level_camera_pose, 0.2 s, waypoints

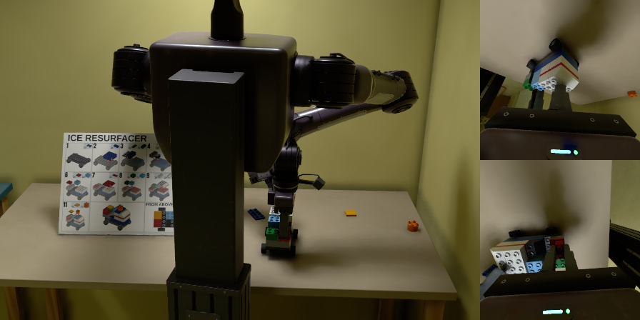R 120 765 1451, 0 100 0, -15 0 -99, 15. L 114 737 1564, 35 82 -46, 81 0 59, 0. Base. Camera 852, 0 36 93, 100 0 0
R530691613500600500485500401015 L529684641535582454581500559000 B500500500

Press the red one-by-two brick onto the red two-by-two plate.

R530692612500600500485500401000 L528685641534582454581500559001
